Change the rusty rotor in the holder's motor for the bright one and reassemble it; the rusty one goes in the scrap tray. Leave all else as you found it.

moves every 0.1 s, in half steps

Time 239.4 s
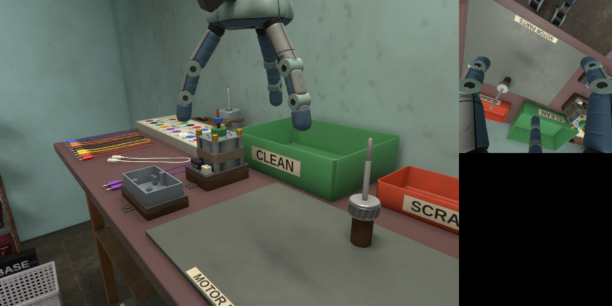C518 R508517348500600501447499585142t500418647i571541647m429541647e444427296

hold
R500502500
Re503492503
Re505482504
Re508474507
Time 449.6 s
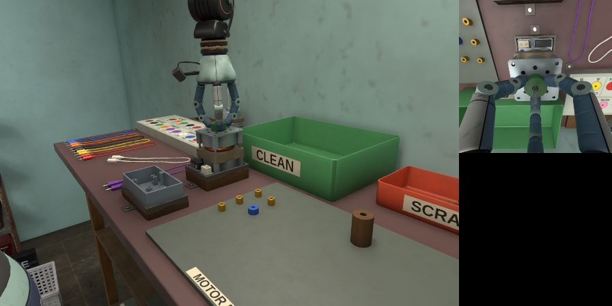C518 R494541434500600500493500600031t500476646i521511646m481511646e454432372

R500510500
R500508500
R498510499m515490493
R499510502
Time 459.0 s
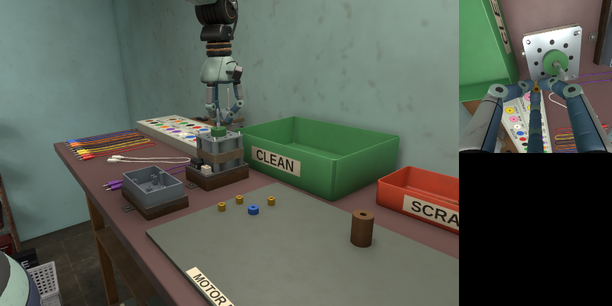C518 R496542446500600500400500507008t500489646i511507646m490506646e456440380

R500512500
R500510500
R500506500
R500506500
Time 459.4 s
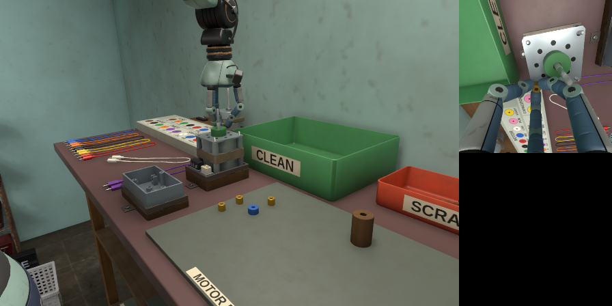C518 R496544446500600500400500507008t500489646i512506646m490506646e457441380

R500508500
R500500500
hold
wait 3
Rt501508496i487493492m511494494
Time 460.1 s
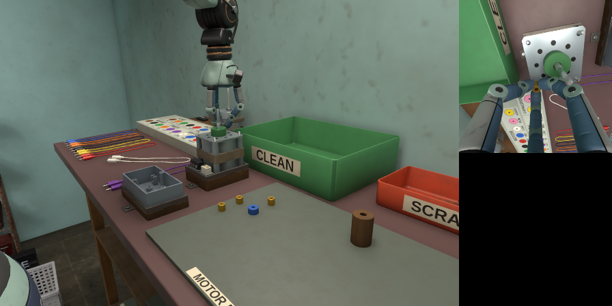C518 R496544446500600500400500507008t500489646i512506646m490507646e457441380

R500500500500514500500
R500500500501558498500
R498500499502598496500
R498500499501614498500
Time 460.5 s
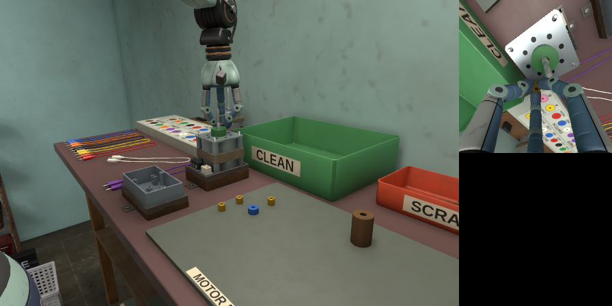C518 R496544445501600500416500554008t500489646i512506646m490506646e456440380

R498500499495616498500
R499500502477610497500
R500500504467608496500
R498500504476610490500
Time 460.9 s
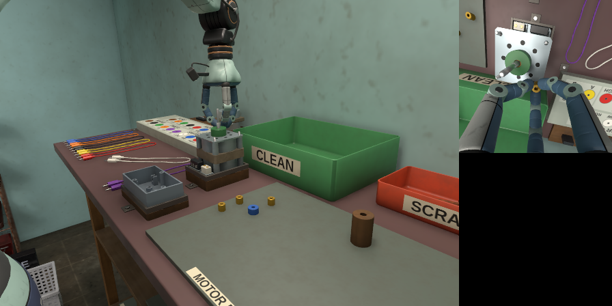C518 R496544446498599484482515597008t500488646i512506645m490506646e457447385

R497500501488616482500t501509496i487494493m510495495
R496500498496616479500
R498500499498614480500
R497500501498616480500
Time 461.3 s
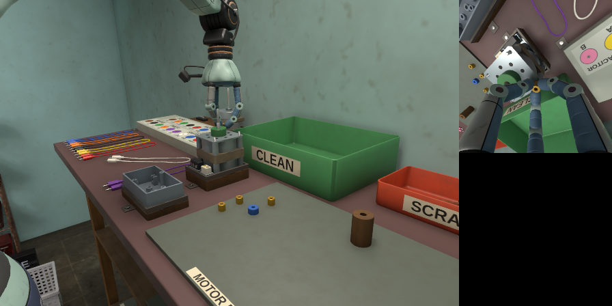C518 R495544445497598482565515575008t500489646i511506645m490506646e458449387

R497500501498614480500
R497500501498614480500
R499502502498614480500t501509495i487495493m511493493
R499502502496614479500
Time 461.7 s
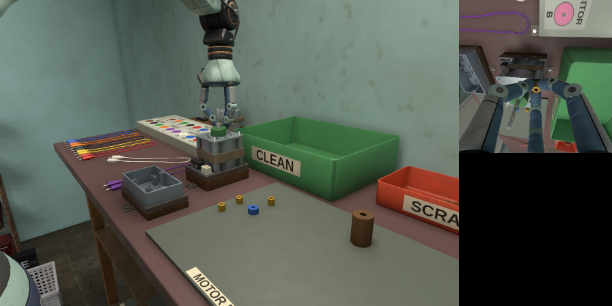C518 R495544446497598483600503500008t500489646i511506645m489507647e458449387

R499500502496616479500
R499502502498618480500t501508496
R501502503498614480500
R501500503496616479500
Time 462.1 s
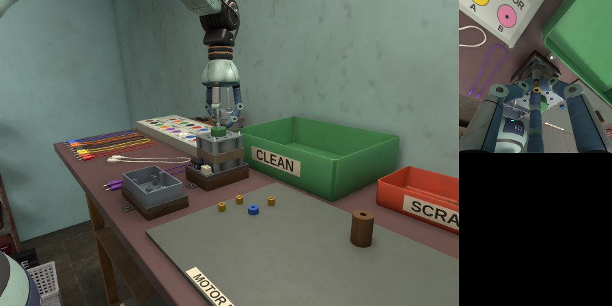C518 R495544446497599483564489424008t500490646i511507645m489507647e458449387

R502500501496616479500
R502500501496618479500
R502500501498606480500
R500500500498582484500
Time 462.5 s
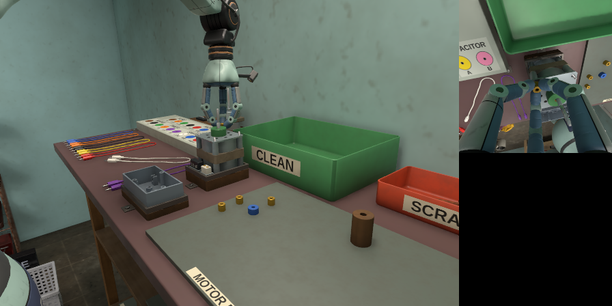C518 R495544446497599484488483402008t500490645i511508646m489507646e458449387

R500500500498552490500t501504498i492495496m508495496
R501500498495524496500t500501499i498499499m502499499
R501500498492494503500t500498500i501501500m498501500
R500500500489444515500t500497500i503502500m497502500
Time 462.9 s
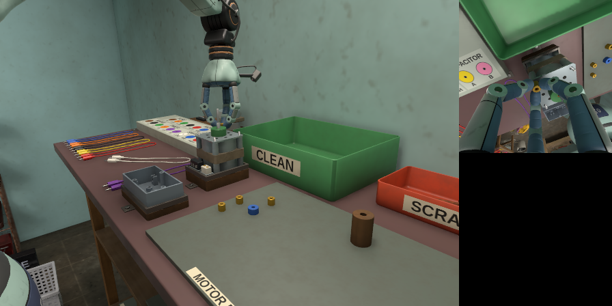C518 R495544446496598480481479404011t500488646i513508646m488507647e458450388

R500500500489404526500t500493500i505504500m494504500
R500500500495388531500t500491500i507504500m493504500
R500500500502384531500i504502500m495503500
R500500500504388530500t500496501i502500500m498501500
